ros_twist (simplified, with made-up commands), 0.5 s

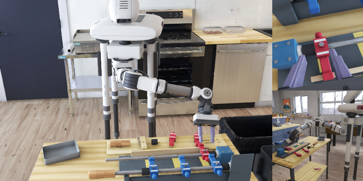R 709 470 928, 67 4 -74, 18 -98 11, 45. Base. Camera 1898 308 1670, -91 -13 -39, -13 99 -2

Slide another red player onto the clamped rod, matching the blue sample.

twist: {linear: {x: -0.062, y: -0.002, z: -0.007}, angular: {x: -0.11, y: 0.35, z: 1.23}}
gripper: {position: 0.045}
cmd_vel: {linear: {x: 0.000, y: 0.000}, angular: {z: 0.000}}
